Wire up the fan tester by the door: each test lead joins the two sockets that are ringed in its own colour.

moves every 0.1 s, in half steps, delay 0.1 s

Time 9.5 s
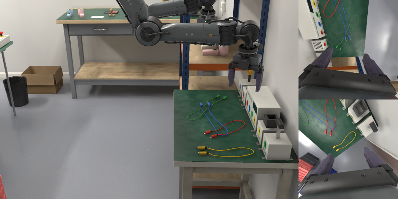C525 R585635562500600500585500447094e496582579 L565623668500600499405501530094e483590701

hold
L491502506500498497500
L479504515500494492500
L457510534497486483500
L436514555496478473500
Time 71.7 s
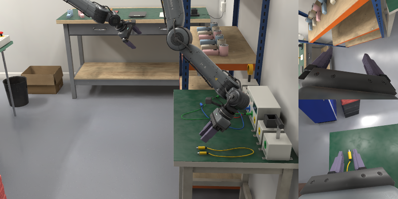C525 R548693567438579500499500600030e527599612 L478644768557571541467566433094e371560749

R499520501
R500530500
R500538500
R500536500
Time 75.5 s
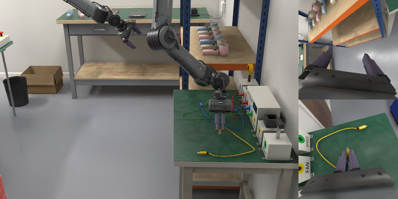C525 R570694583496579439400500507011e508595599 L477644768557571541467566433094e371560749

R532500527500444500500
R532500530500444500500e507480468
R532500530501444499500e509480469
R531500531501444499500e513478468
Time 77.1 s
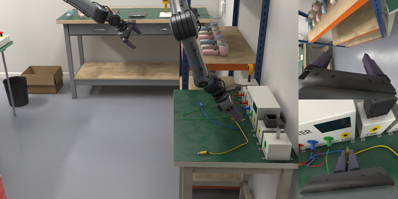C525 R598695609562579495492500400011e528577576 L478644768557571541467566433094e371560749

R508500500
R504500499
hold
hold
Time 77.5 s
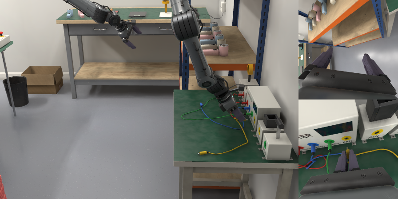C525 R600695609562579496493500400011e529578577 L478644768557571541467566433094e371560749

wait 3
R513500499
R524498496
R530498496
R528498497
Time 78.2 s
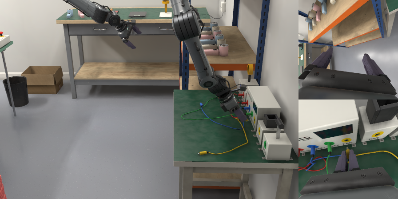C525 R603695608562579496493500400011e530578577 L478644768557571541467566433094e371560749

R520500500
R513500499e499504504
R513498499
R517496500500500497500
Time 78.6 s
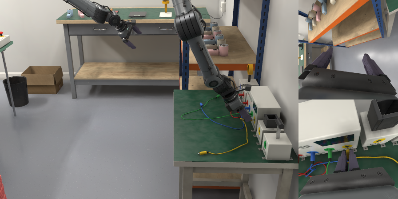C525 R608695608562579496493500400011e532578578 L478644768557571541467566433094e371560749

R524494499
R527492499500500494500
R533490499
R540488498500500492500
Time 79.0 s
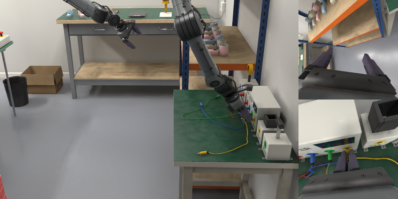C525 R609695608561579496493500400011e533578579 L477644768557571541467566433094e371560749

R545486498
R550486496
R548486498500502489500
R541484499
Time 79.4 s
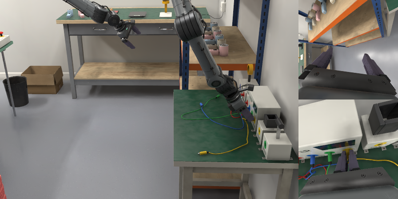C525 R610695608561579496493500400011e534579579 L477644768557571541467566433094e371560749

hold
hold
R530490499501500493500
R517494500501500496500
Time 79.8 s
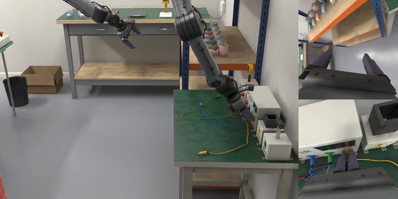C525 R610695608562578495493500400011e534579579 L476644768557571541467566433094e371560749

R506498500500500497500
R496500501500500500500
R493502501
hold
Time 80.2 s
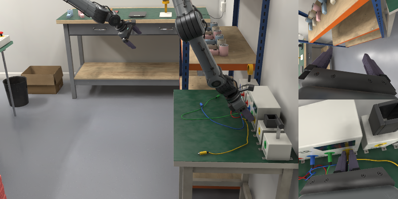C525 R610695608562578496493500400011e533579579 L478644768557571541467566433094e371560749

hold
R493502501500500503510
hold
hold
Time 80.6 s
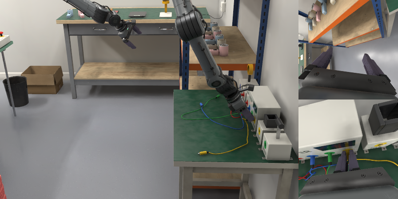C525 R610695608562579496493500400011e533579579 L478644768557571541467566433094e371560749

hold
R499500499500500500500
hold
R497496500500500500509
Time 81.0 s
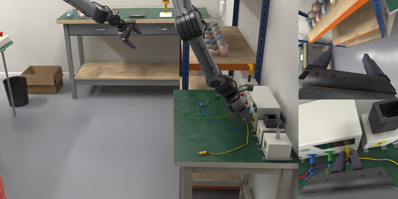C525 R610695608561579496493500400021e533579579 L478644768557571541467566433094e371560749

R490488501
R480476497500504500500
R469464491500508500500
R459464478500518500500
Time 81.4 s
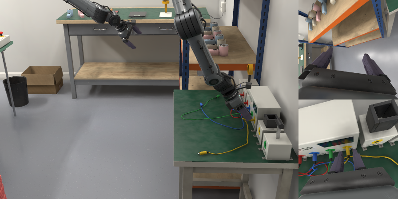C525 R606691607561579494491500400030e532576577 L478644768557571541467566433094e371560749

R454472461500532500500
R448480447500544500500
R444486440500550500500e449500491
R443488436499552499500e446504497
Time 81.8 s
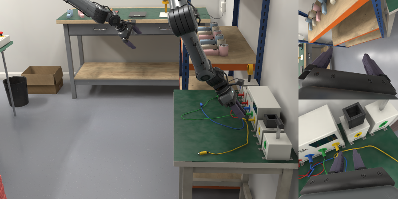C525 R596685598557579479465500406030e526572571 L478644768557571541467566433094e371560749

R443490436499554499500
R447490440500554500500
R448492442500554500500
R448494444500554500500
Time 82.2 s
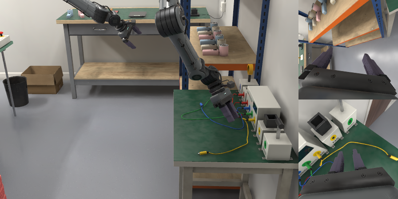C525 R583683584544579458430500428030e514572571 L478644768557571541467566433094e371560749

R448494447500554500500
R451494450499554501500
R455496454499554501500
R457498459499554499500
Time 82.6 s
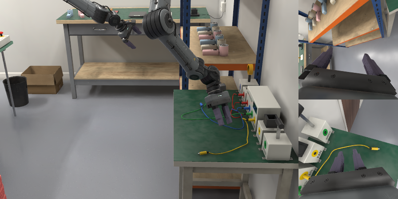C525 R572681573523579443407500463030e504575574 L478644768557571541467566433094e371560749

R458500463499554499500
R461502466500554500500
R464504469500552500500
R466504471500552500500
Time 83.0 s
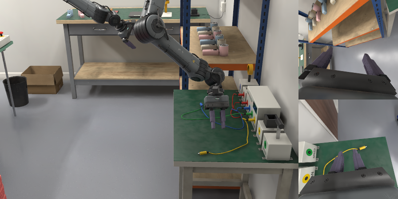C525 R563682565498579439400501503030e495581583 L478644768557571541467566433094e371560749

R469504477500554500500
R472506480499554501500
R475508483499554501500
R478510486500554500500
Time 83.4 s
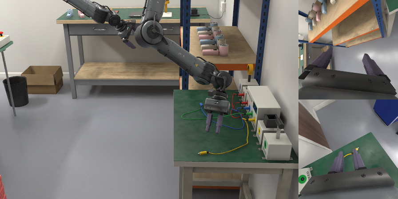C525 R556683560473579444410500543030e495589593 L478644768557571541467566433094e371560749

R479512490500552500500
R482512493500552500500
R485512493500554500500
R487512496500554500500
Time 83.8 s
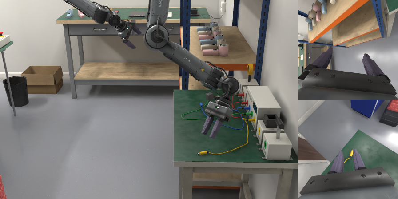C525 R551686557454579460435500576030e502595602 L477644768557571541467566433094e371560749

R487514498499552501500
R490518498499548501500
R493522499499540499500
R496522501500528500500
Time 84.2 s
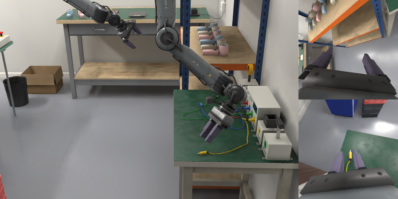C525 R549690557441579481468500595030e514598606 L478644768557571541467566433094e371560749

R499520501500514500500
R500514500
hold
hold
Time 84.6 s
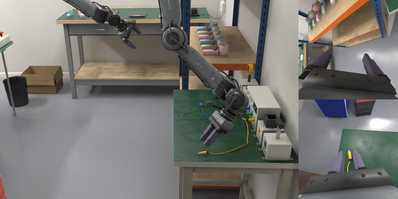C525 R548693557440579486478500598030e521599607 L478644768557571541467566433094e371560749

hold
hold
hold
R500510500500500500495
R500520500
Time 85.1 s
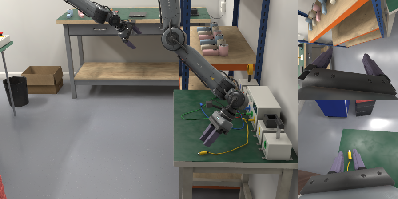C525 R548694557440579486477500597030e521599607 L478644768557571541467566433094e371560749

R500530500e541496505
R500538500e551494503
R501538501e550492499
R500532500e545490495
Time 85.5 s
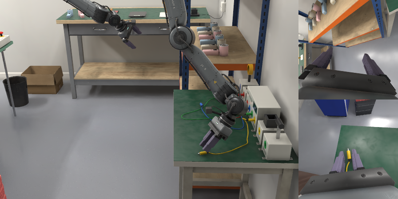C525 R548701557440579486478500597025e529598608 L478644768557571541467566433094e371560749

R500520500e531490495
R500510500e516494496
R500504500e507500499
Re501502499
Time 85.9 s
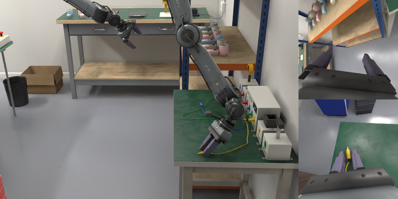C525 R548705557440579486478500597025e536596607 L478644768557571541467566433094e371560749

R500502500
R500502500500502500475
hold
hold
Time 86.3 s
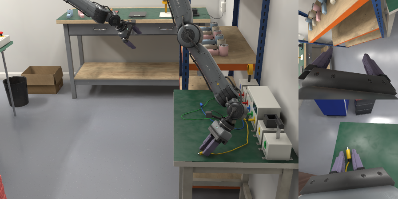C525 R548705557439579487479500598024e537595607 L478644768557571541467566433094e371560749

hold
hold
hold
hold
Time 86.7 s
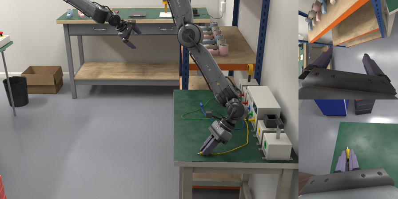C525 R548705557440579487479500598011e538595607 L478644768557571541467566433094e371560749

hold
R500492500
R500478500500498500500
R500462500500494500500
R503454503500488500500
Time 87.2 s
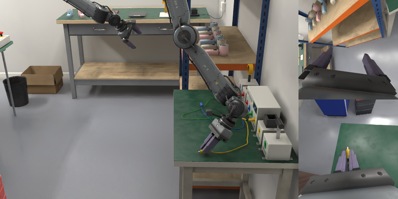C525 R548701557440579486477500597011e533597607 L478644768557571541467566433094e371560749

R511464506500474500500
R518478507500460500500
R524490510500450500500
R528498512500446500500
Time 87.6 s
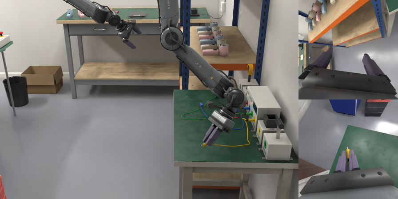C525 R551694558445579472455500589011e519599608 L478644768557571541467566433094e371560749

R530500513500444500500
R531500512500444500500
R531500512500444500500
R532500513500442500500
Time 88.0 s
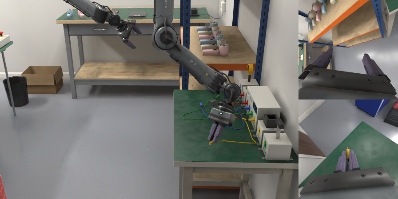C525 R558694561461579452422500563011e510597604 L477644768557571541467566433094e371560749

R532500513500444500500
R531500514500444500500
R534500514500444500500e483480466
R532500516500444500500
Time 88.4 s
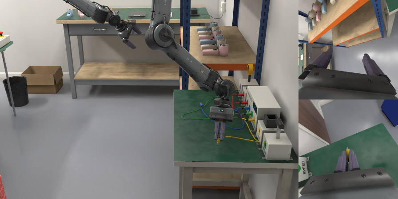C525 R565694564486578440403500523011e505593597 L478644768557571541467566433094e371560749

R534500517500444500500
R534500517500442500500
R534500520503444500500
R531500520503444500500
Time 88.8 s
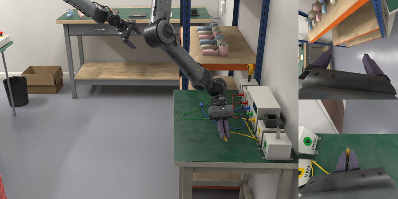C525 R573694568512578439402500480011e505588588 L478644768557571541467566433094e371560749

R534498520500444500500e512472463
R532498522500444500500e516472468
R532500524500444500500
R531500523500442500500
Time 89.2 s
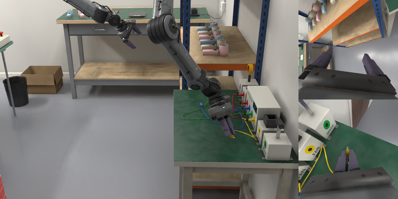C525 R580694573536579450419500441011e508581580 L477644768557571541467566433094e371560749

R531500523501442499500
R529498524501444499500
R529498527500444500500
R528500526500444500500
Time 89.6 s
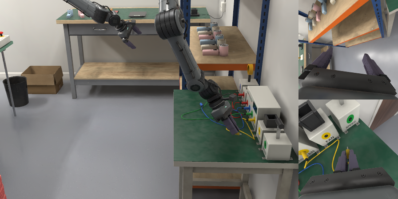C525 R586694578554578471453500412011e514575573 L477644768557571541467566433094e371560749

R530502521501448501500
R531502520501454501500
R537502514500468500500
R535504507500482500500
